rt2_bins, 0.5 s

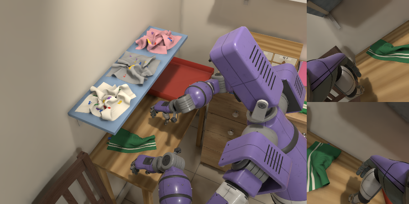R 536 -54 77, 14 -1 -99, 98 -16 14, 56, tips 15 11 124, 21 82 125, 4 83 125, -13 83 122. L 479 224 69, 20 1 -98, -98 -6 -20, 24, tips 15 -28 124, 21 -66 125, 4 -66 125, -12 -67 122. Base. Camera 117 732 1168, 34 -59 -73, -89 -46 -4

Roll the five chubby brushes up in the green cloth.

0 138 173 117 131 142 69 131 128 133 128 128 125 128 128 125 128 128 125 128 122 141 129 128 128 122 193 128 128 128 128 128 128 128 128 128 128 128 128 128 128 128
